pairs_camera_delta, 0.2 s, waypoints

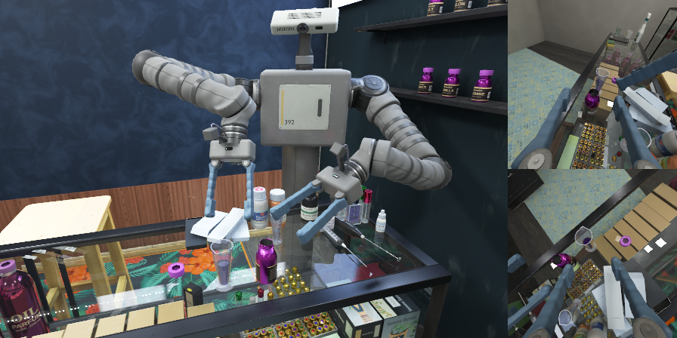R -56 96 674, -5 99 -16, -96 0 29, 77. L 76 113 630, -80 56 -23, -46 -31 83, 88. Camera 1355, -2 -94 -35

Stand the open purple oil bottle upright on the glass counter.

R: position x=+0 y=+0 z=+1 rotation rx=+0.3 ry=-0.1 rz=+0.0 | L: position x=+2 y=-11 z=-4 rotation rx=-0.4 ry=-1.1 rz=-0.3
